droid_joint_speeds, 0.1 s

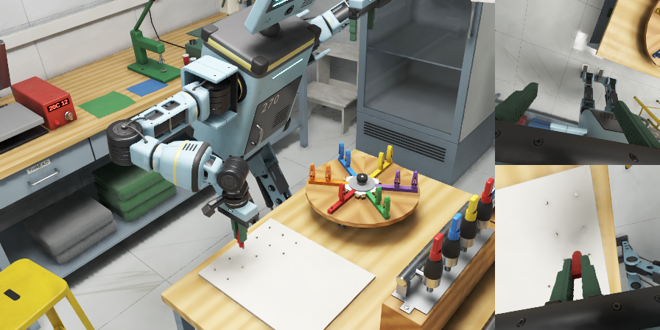R joints 102 99 -92 121 -94 81 -61, 315 -495 76, -1 0 -100, -99 11 1, 12. L joints 144 57 -71 123 135 -115 80, 275 256 400, 0 0 -100, 0 -100 0, 110. Torso joints 457. Base. Camera 1044 -1263 1023, -55 62 -56, 78 61 -8

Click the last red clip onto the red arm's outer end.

[0.10, -0.67, 0.31, 0.02, 0.14, 0.38, 0.67, 1.00, 0.01, 0.00, 0.01, 0.01, 0.01, 0.00, 0.01, 0.00, 0.000, 0.000, 0.000, 0.00]
